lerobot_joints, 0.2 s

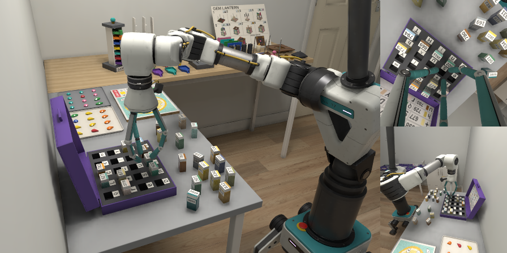R joints 129 36 -89 93 105 -100 -35, 712 -155 94, 1 1 -100, -6 100 1, 30, tips 0 -21 199, 18 10 199, -19 11 199. Torso joints 109. Base. Camera 947 534 594, -42 -76 -49, -88 47 3
{"j1.pos": 128.8, "j2.pos": 36.0, "j3.pos": -88.6, "j4.pos": 93.1, "j5.pos": 105.0, "j6.pos": -100.1, "j7.pos": -35.1, "grip.pos": 17, "thumb_x.pos": 0.0, "thumb_y.pos": -21.3, "thumb_z.pos": 199.2, "index_x.pos": 18.4, "index_y.pos": 10.5, "index_z.pos": 199.2, "middle_x.pos": -18.7, "middle_y.pos": 10.8, "middle_z.pos": 199.0, "t1.pos": 108.6, "forward.pos": 0.0, "left.pos": 0.0, "turn_left.pos": 0.0}

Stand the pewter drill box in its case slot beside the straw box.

{"j1.pos": 129.6, "j2.pos": 42.0, "j3.pos": -86.9, "j4.pos": 107.2, "j5.pos": 107.8, "j6.pos": -100.2, "j7.pos": -32.4, "grip.pos": 17, "thumb_x.pos": 0.0, "thumb_y.pos": -21.4, "thumb_z.pos": 199.2, "index_x.pos": 18.0, "index_y.pos": 10.6, "index_z.pos": 199.2, "middle_x.pos": -18.0, "middle_y.pos": 10.3, "middle_z.pos": 199.0, "t1.pos": 108.6, "forward.pos": -0.1, "left.pos": 0.0, "turn_left.pos": 0.0}
